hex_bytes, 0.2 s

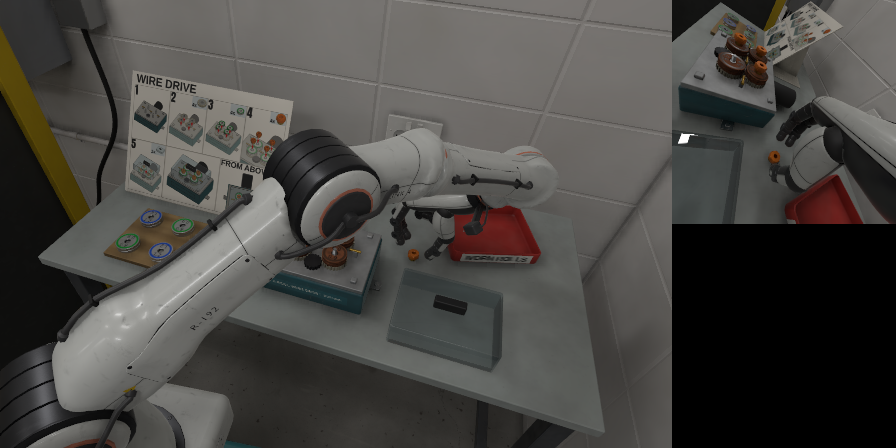R 205 648 633, -4 100 3, -74 -5 67, 47, tips 21 32 176, 34 100 177, 8 100 178, -15 59 84, -31 58 77. Base. Camera 699, 3 68 73, 100 -4 0

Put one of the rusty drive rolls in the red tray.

81B82D5DB8267F38719BB80080080080080080080D7FE7FF8017FB8238147D8838800800800
